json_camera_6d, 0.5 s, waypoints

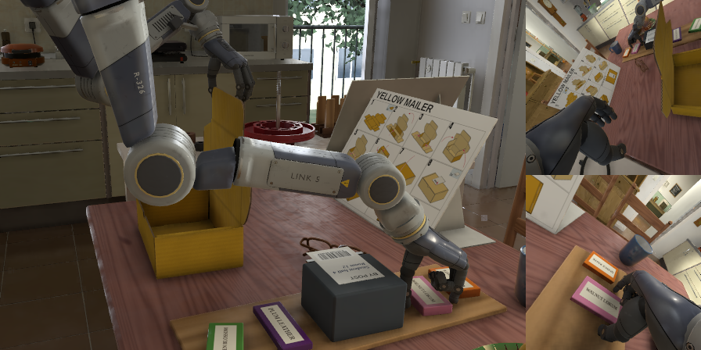R 267 196 882, -1 96 30, 98 -5 20, 45, tips 15 6 124, 15 87 125, 6 43 74, -10 40 66, -21 39 60. L -86 -183 1316, -4 95 31, -88 -18 44, 47, tips 15 -16 124, 21 -78 125, 4 -78 125, -13 -78 122, -28 -80 110. Base. Camera 1219, 1 -96 -30
{"right": {"position": [0.267, 0.196, 0.882], "rotation": [-0.201, -0.292, 0.935, 0.980, -0.048, 0.195], "gripper": 0.045, "thumb": [0.015, 0.006, 0.124], "index": [0.015, 0.087, 0.125], "middle": [0.006, 0.043, 0.074], "ring": [-0.010, 0.040, 0.066], "little": [-0.021, 0.039, 0.060]}, "left": {"position": [-0.086, -0.183, 1.316], "rotation": [-0.471, 0.256, -0.844, -0.881, -0.184, 0.436], "gripper": 0.047, "thumb": [0.015, -0.016, 0.124], "index": [0.021, -0.078, 0.125], "middle": [0.004, -0.078, 0.125], "ring": [-0.013, -0.078, 0.122], "little": [-0.028, -0.080, 0.110]}, "base": [0.000, 0.000, 0.000]}

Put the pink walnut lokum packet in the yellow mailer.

{"right": {"position": [0.267, 0.195, 0.882], "rotation": [-0.200, -0.294, 0.935, 0.980, -0.043, 0.196], "gripper": 0.032, "thumb": [0.015, 0.014, 0.124], "index": [0.015, 0.077, 0.125], "middle": [0.007, 0.043, 0.075], "ring": [-0.010, 0.041, 0.066], "little": [-0.021, 0.038, 0.060]}, "left": {"position": [-0.085, -0.183, 1.315], "rotation": [-0.471, 0.258, -0.843, -0.881, -0.182, 0.437], "gripper": 0.047, "thumb": [0.015, -0.016, 0.124], "index": [0.021, -0.077, 0.126], "middle": [0.004, -0.078, 0.125], "ring": [-0.013, -0.078, 0.122], "little": [-0.028, -0.080, 0.110]}, "base": [0.001, 0.000, 0.000]}
